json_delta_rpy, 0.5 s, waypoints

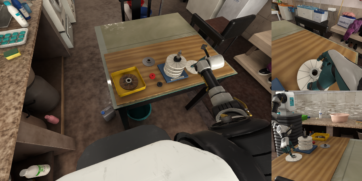R 501 -637 56, 47 17 -87, 34 -94 0, 53, tips 15 1 124, 15 93 126, 6 44 74, -10 40 66, -21 39 60. Base. Camera 69 -27 670, 48 -16 -86, -31 -95 0

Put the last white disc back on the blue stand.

{"arm": {"position": {"x": 1.0, "y": -1.9, "z": -23.4}, "rotation": {"roll": 0.2, "pitch": 0.5, "yaw": 0.0}, "grip": 0.36, "thumb": {"thumb_x": 0.0, "thumb_y": 14.3, "thumb_z": 0.0}, "index": {"index_x": 0.0, "index_y": -11.8, "index_z": 0.0}, "middle": {"middle_x": 0.0, "middle_y": 0.2, "middle_z": -0.6}, "ring": {"ring_x": 0.0, "ring_y": 0.1, "ring_z": 0.1}, "little": {"little_x": 0.3, "little_y": -0.1, "little_z": -0.1}}}
